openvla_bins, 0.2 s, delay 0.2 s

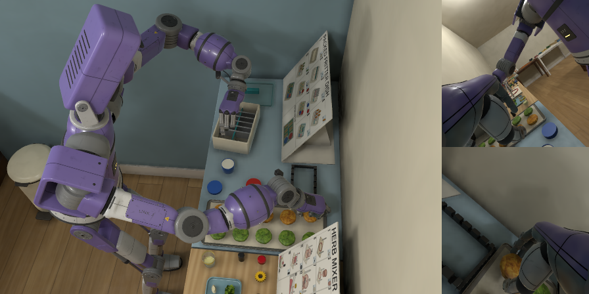R 296 219 1492, 8 57 82, 100 -7 -5, 44, tips 15 17 124, 24 75 125, 6 77 125, -10 42 57. L 15 -58 1547, -7 90 43, 27 -39 88, 16, tips 15 -25 124, 15 -69 125, 6 -43 74, -10 -40 66. Base. Camera 1395, -8 -58 -81

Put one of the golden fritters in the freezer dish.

98 104 135 156 133 133 76 128 128 128 128 128 128 128 127 128 128 128 128 128 128 128 128 128 128 41 128 128 128 128 128 128 128 128 128 128 128 128 128 128 128
